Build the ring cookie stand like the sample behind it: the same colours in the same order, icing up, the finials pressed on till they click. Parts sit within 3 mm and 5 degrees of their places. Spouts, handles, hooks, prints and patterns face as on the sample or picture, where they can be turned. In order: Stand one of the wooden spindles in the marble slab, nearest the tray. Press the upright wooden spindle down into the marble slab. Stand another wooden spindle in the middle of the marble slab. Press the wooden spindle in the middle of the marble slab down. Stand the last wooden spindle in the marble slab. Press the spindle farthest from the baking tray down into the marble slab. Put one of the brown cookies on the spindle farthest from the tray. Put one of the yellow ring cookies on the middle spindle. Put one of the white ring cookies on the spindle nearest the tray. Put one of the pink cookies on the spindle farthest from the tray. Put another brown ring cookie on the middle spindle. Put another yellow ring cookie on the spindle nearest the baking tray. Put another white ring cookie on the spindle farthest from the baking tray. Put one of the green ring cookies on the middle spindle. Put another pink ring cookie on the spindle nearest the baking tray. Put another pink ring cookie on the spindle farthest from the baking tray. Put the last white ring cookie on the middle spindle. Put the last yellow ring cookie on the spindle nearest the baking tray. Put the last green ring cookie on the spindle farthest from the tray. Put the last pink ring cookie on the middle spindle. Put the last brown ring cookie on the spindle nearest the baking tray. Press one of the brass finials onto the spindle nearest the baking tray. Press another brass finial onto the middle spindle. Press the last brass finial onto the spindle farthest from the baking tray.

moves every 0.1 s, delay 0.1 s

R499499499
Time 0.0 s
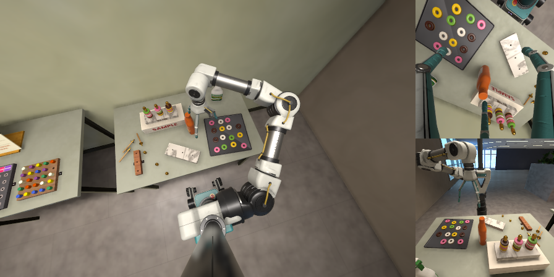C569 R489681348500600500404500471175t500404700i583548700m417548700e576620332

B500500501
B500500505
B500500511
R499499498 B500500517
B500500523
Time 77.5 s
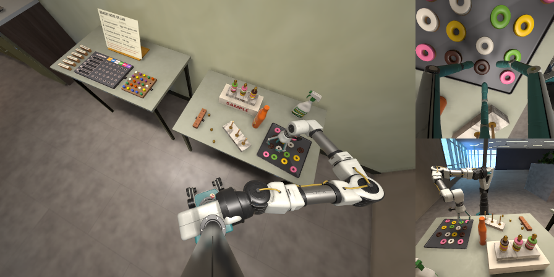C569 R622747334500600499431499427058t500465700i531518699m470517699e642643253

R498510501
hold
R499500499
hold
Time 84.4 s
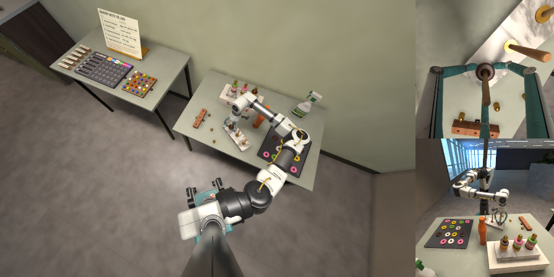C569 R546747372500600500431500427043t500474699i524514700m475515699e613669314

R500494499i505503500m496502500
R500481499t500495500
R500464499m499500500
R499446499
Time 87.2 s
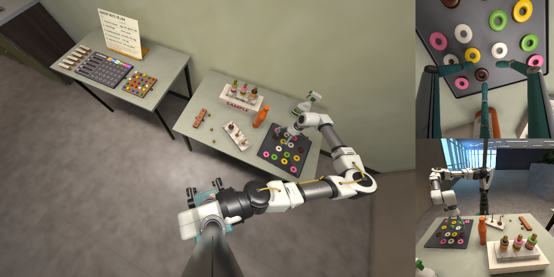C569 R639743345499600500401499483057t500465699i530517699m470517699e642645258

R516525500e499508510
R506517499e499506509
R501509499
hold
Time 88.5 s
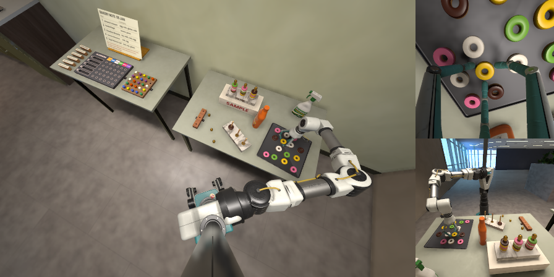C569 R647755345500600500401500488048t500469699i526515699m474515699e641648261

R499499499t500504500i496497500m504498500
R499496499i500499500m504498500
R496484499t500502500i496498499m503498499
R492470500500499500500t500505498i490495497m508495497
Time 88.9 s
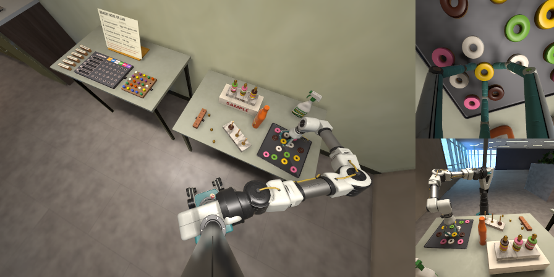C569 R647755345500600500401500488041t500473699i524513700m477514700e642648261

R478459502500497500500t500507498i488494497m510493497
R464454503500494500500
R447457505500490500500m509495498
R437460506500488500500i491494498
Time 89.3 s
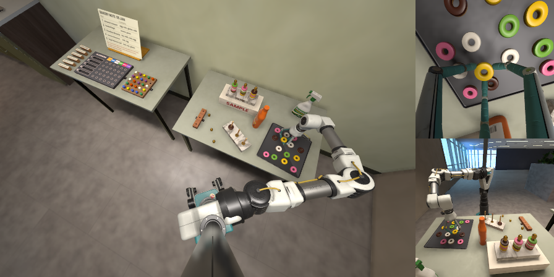C569 R642746345500600500401500485039t500473699i522513699m478513699e642646259

R431463507500487500500e498505514
R428465507499486500500e498508517
R427466508499486500500e497512523
R427467507500486500500
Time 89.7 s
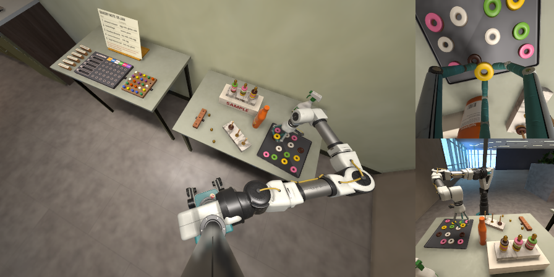C569 R623735348500600500404500473039t500473699i522513700m478513699e641646261

R426469508500486500500
R425471507500486500500
R424474507500485501500
R423477507500485501500
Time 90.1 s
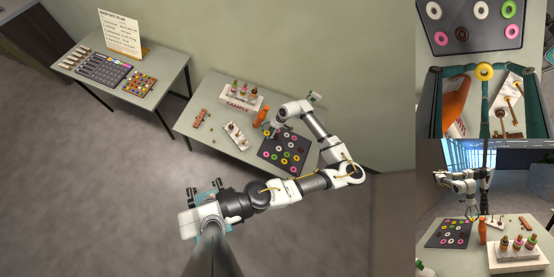C569 R601726351501600500409501459039t500473699i522513700m478513699e640650270

R422480507500485500500
R422483508500485500500i490494497m508494498
R424488508499486500500
R428493507499486501500
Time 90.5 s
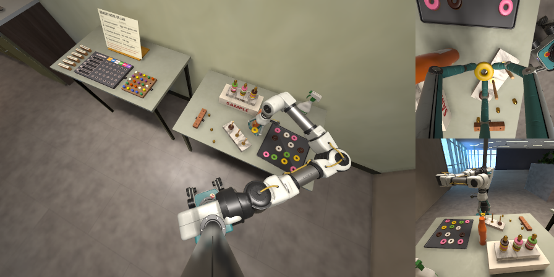C569 R578720353500600500416501445039t500473699i522513699m478513699e635654285

R442500505500489501500
R457505503500492501500
R475505501
hold
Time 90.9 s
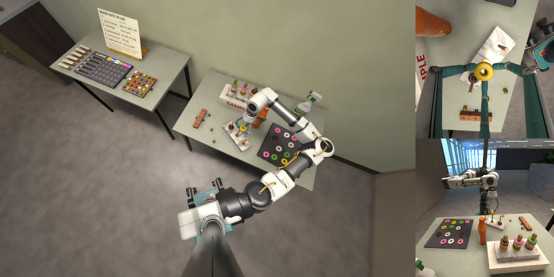C569 R559719355500600500424500435039t500473699i522513699m477513699e627658299

hold
hold
R499499499
hold
hold
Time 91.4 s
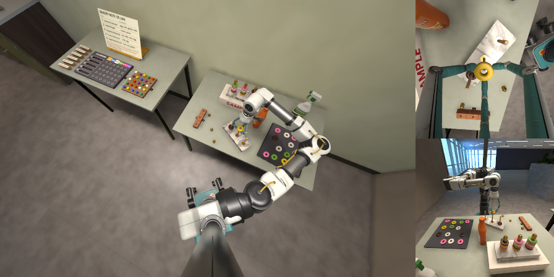C569 R556720355499600500425499434039t500473699i522513699m477513699e626659301

hold
R499509498
R499520498
R500533498
R500541498
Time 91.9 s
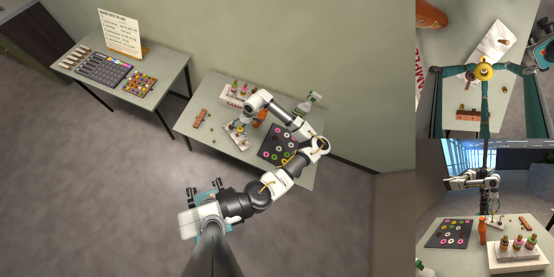C569 R556723355499600500425499434039t500473699i522513699m477513699e626659301

R500546499501500499500
R500548499i492493497m509494497e501507498
R500545499
R500538499
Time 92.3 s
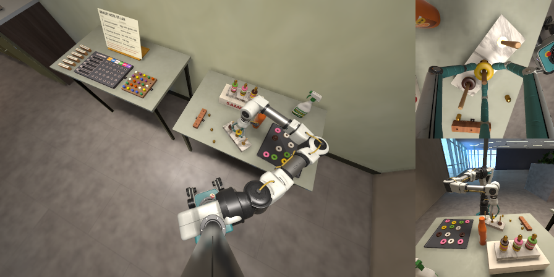C569 R556737355500600500425500434039t500473699i522512699m478513699e626662300

R499528499
R499519499
R499511498
hold
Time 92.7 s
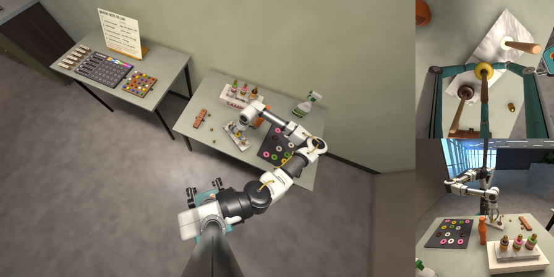C569 R557746355500600500425500434039t500473699i522512699m478513699e626663300

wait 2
R500499499t500505499i493496498m506496498
R500498499t500502500i498499500m502499500
Rt500499500i501500500m499500500
Rt500499500i501500500m499500500
Rt500498500i502501500m499501500
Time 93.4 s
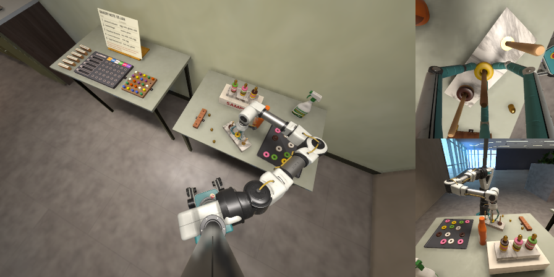C569 R557747355500600500425500434042t500471699i524513699m477513699e626664300

R499498499t500498500i502501500m498501500
Rt500494500i506503500m494503500
R499494499i506504500m494503500
R499481499m496503500
R499464499
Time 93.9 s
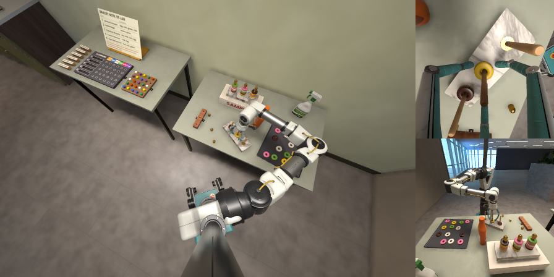C569 R557746355500600500425500434056t500465699i530516699m471516699e626664300

R499445499m499501500
R500433498
R503429498
R510434495
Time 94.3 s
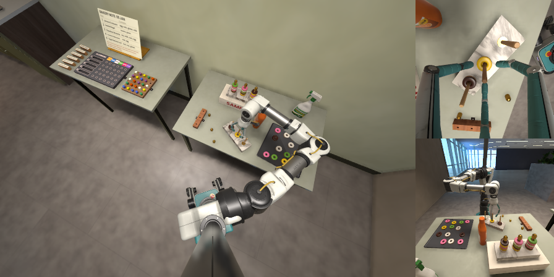C569 R557731355500600500425500434058t500465699i531517699m470518699e626661300

R525450490
R541469485
R555488480
R565502477
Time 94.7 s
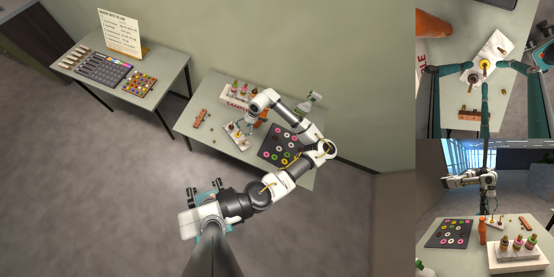C569 R564717353500600501425500434058t500465699i531517699m470518699e629657296

R569513476
R570520476
R569526476
R568529476e515483442
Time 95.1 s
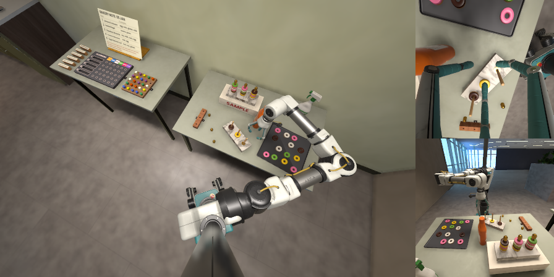C569 R585721346500600500425500434058t500465699i531517699m470518699e638651278

R568530477e511486447
R568531477
R569532476
R568532476
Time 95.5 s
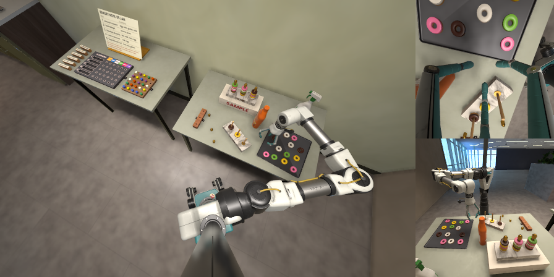C569 R605730340500600500425500434058t500465699i531517699m470518699e642647261

R568532476
R566532477
R557533480e500496483
R545534484e500501492
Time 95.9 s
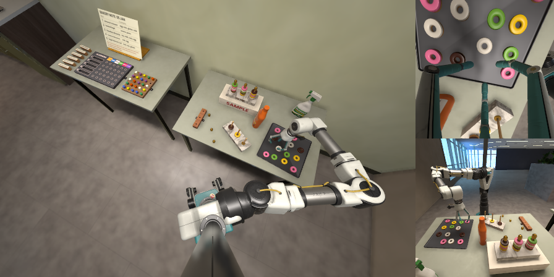C569 R626741333500600500425500434058t500465699i531517699m470518699e642642250

R529532489e501506498
R515527494e501507503
R506518497e500504507
Re500503506
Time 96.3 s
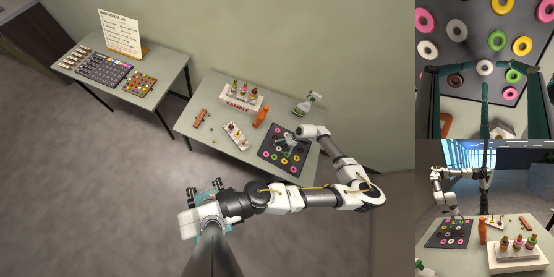C569 R635751330500600500425500434058t500465699i531517699m470518699e642643247

hold
hold
hold
R499504498t500502500i497499500m502499500
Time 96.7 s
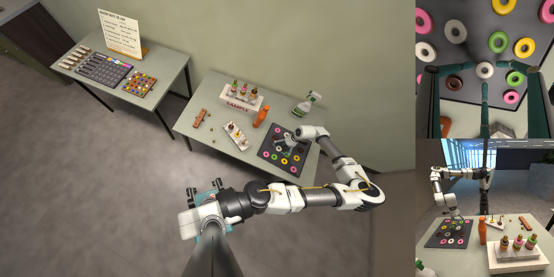C568 R635752330500600500425500434058t500465699i531517699m470518699e642643248

R499508499t500504500i496498500m504498500
R499510498i496498500
R499508499t500504500i496498500m504498500
Rt500504500i496498500m504498500
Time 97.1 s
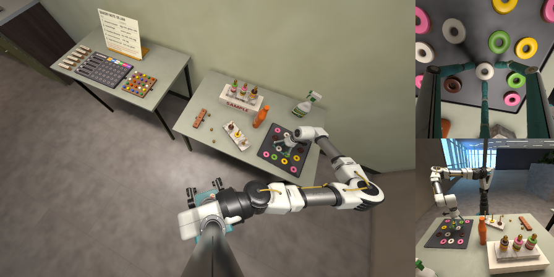C569 R635755330500600500425500434050t500469699i527515699m473516699e642643249

Rt500504500i496498500m504498500
Rt500504500i496497500m504498500
R499497499t500504500i496497500m504497500
R497485499t500502500i496498499m504497499
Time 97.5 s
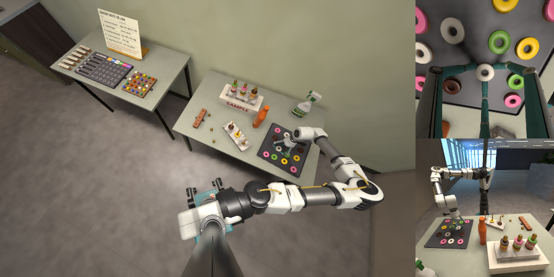C569 R635756330500600500425500434042t500473699i523513700m476514699e642643249

R494472500t500506498i490495497m509494497
R483460501t500507498i489494497m510494497
R471455503i490495497
R456457504e500500501
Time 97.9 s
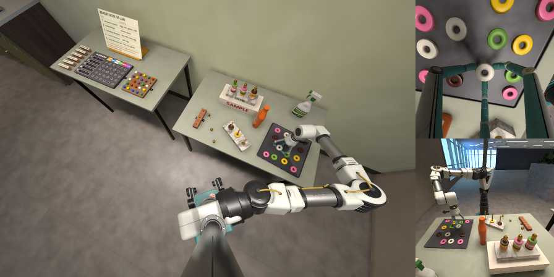C568 R633748331500600500425500434039t500473699i522512699m477513699e642642248

R446460506e500503508
R439463507e500506515
R436464507e500507520
R434465507
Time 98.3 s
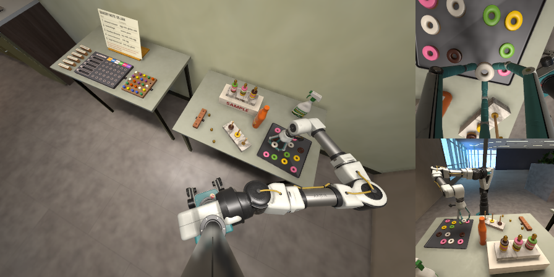C568 R617736332501600500425501434039t500473699i522512699m477513699e642642248

R435465507
R435465507
R435466508
R434469508
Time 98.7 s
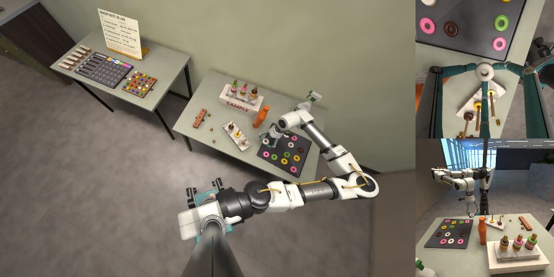C569 R598726335501600500425501434039t500473699i522512699m477513699e642644256

R433473507
R434481507
R438490506
R450498505
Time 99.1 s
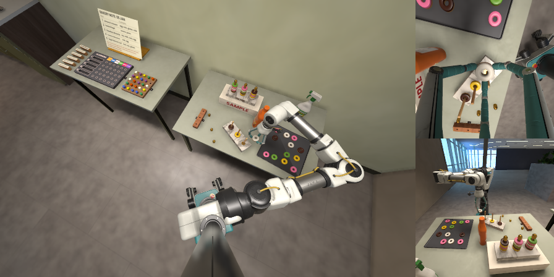C569 R578719338501600500425501434039t500473699i522512699m477513699e640649271

R464504503
R479504501
R489503500
R496501499500500501500
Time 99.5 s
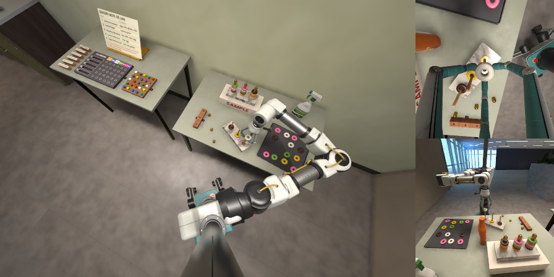C569 R568720339501600500425501434039t500473699i522512699m477513699e636653283

R498500499
hold
hold
R499509499
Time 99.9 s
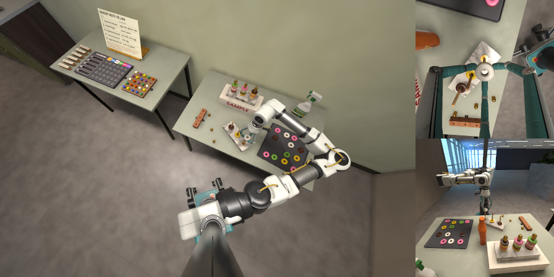C569 R567720339500600500425500434039t500473699i522512699m477513699e636653283

R499519498
R500533498
R500541498
R500546499
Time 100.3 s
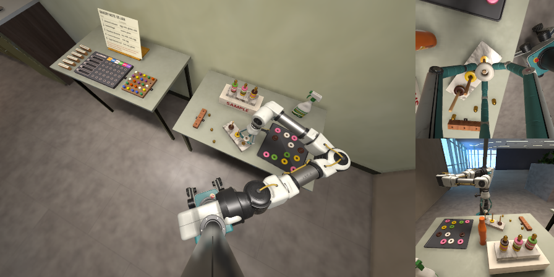C569 R567726339500600500425500434039t500473699i522512699m477513699e636654283

R500547499
R500544499
R500538498
R500528498
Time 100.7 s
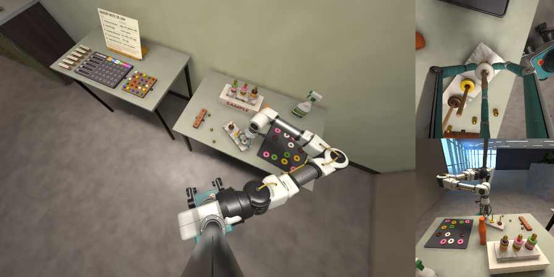C569 R567740339500600500425500434039t500473699i522512699m477513699e636655283

R499519498
R499510499
hold
R499501499
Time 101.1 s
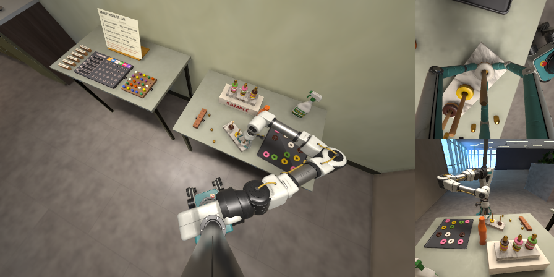C569 R567747339500600500425500434039t500473699i522512699m477513699e635657284

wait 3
Rt500505499i492497498m508496498
R499498499t500502499i497499499m503499499
Rt500499500i501500500m499500500
Rt500499500i501501500m499501500
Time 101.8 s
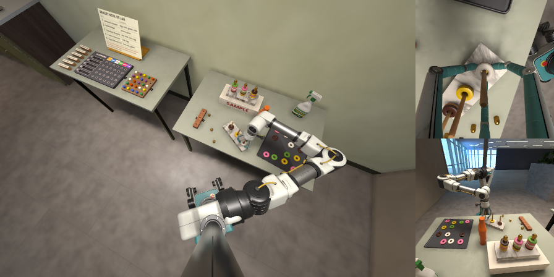C569 R567747339500600500425500434041t500473699i523513699m476514699e635657284

Rt500498500i502501500m499501500
Rt500498500i502501500m498501500
R499497499t500494500i506503500m495503500
R500494499i506504500m494503500
R500482499t500496500m496502500
R500467499
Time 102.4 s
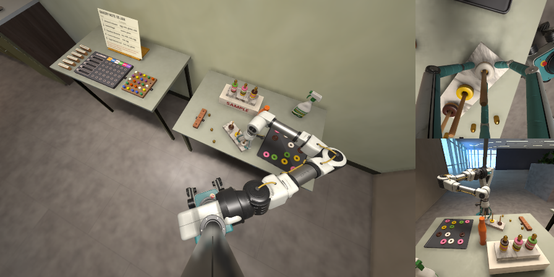C569 R567747339500600500425500434054t500467699i529516700m471517699e635657284

R499450499t500499501
R499438498
R501433498500499499500
R505435496
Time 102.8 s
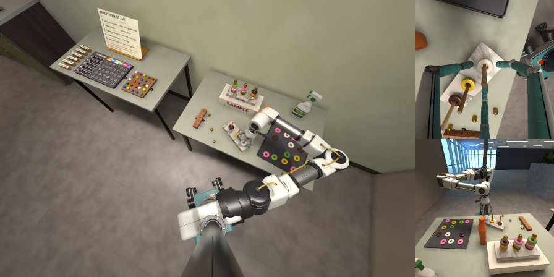C569 R567735339500600500425500434058t500465700i531518699m470517699e636655283

R516448490500497499500
R528466485500495500500e512486467
R541489478500492500500e516484449
R549509475500491500500e516481439
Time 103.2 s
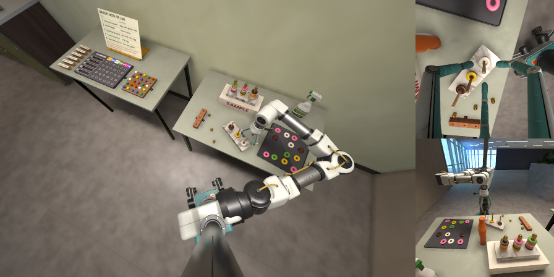C569 R571718337500600501427501432058t500465700i531518699m470517699e638651278

R553526473499491500500e514481436
R553536473499491500500e510482440
R552542473500491500500
R551545474500491500500
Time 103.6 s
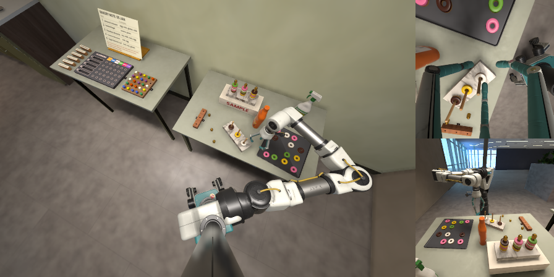C569 R586723330500600500434500425058t500465700i531518699m470517699e642646261

R550546474500491500500
R547546476500491500500
R540545480500493500500
R531542484501494499500
